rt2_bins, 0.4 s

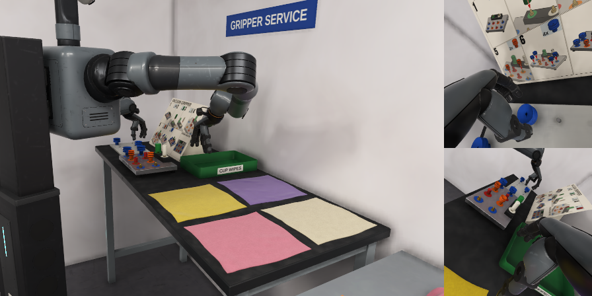R 488 -136 147, -1 1 -100, 34 94 1, 96, tips 17 -13 122, 29 106 123, 6 107 125, -18 107 121. L 641 448 75, 0 0 -100, -97 -26 0, 54, tips 17 -12 123, 27 -82 125, 6 -82 124, -13 -40 66. Base. Camera -471 -973 452, 77 59 -24, 62 -79 4

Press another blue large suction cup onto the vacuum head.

0 128 128 128 128 128 128 0 128 128 128 128 128 128 128 128 128 128 128 128 128 128 112 128 128 128 112 128 128 128 128 128 128 128 128 128 128 128 128 128 128 128
